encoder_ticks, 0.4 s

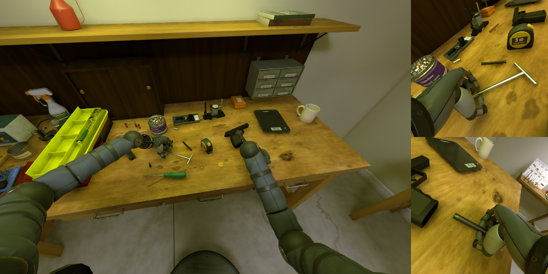R joints 21 6 -21 93 -24 -98 81, 563 -219 -4, 13 6 -99, 42 -91 0, 3, tips 17 33 107, 18 59 109, 7 44 73, -10 40 66, -21 39 60. L joints 44 47 -60 84 67 -42 16, 594 224 0, -8 -25 -96, -96 29 0, 12, tips 17 -28 106, 17 -66 108, 7 -43 74, -10 -40 66, -21 -39 60. Torso joints 802. Head 3 46. Camera 130 4 614, 69 4 -72, 5 -100 0
2282,2113,1812,3101,1774,937,2972,3,17,33,107,18,59,109,7,44,73,-10,40,66,-21,39,60,2553,2588,1371,3002,2813,1568,2227,12,17,-28,106,17,-66,108,7,-43,74,-10,-40,66,-21,-39,60,802,2083,2572

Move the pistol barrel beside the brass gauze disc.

2281,2112,1812,3096,1775,941,2975,0,19,47,99,21,44,100,7,43,70,-10,40,63,-20,39,56,2549,2581,1370,2990,2812,1575,2221,12,17,-27,107,17,-66,108,7,-43,75,-10,-40,65,-21,-39,59,802,2084,2572
